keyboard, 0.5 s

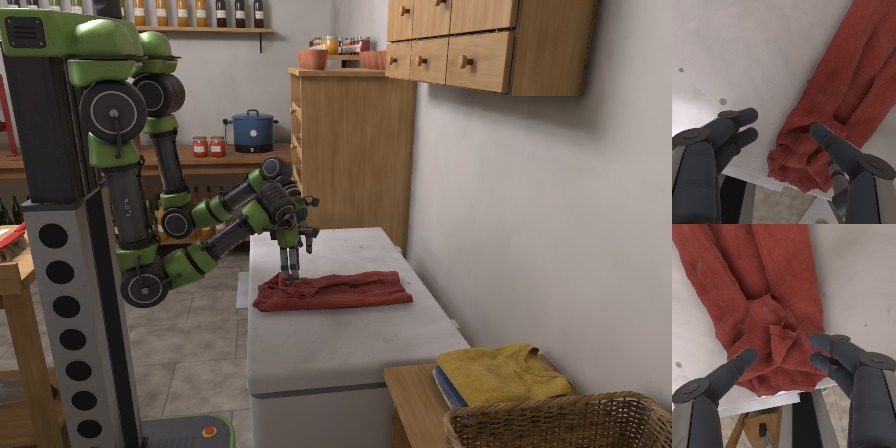R -106 545 1189, 13 99 5, -5 6 -100, 54, tips 0 -36 145, 12 35 146, -12 35 146. L -93 524 1330, 17 98 -3, 54 -12 -83, 54, tips 0 36 145, 12 -35 147, -12 -35 147. Base. Camera 1484, 0 32 95, 100 -1 0

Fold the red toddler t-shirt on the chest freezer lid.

R> a27 r4 s30 i4 e12 L> a47 f4 s19 k2 q6
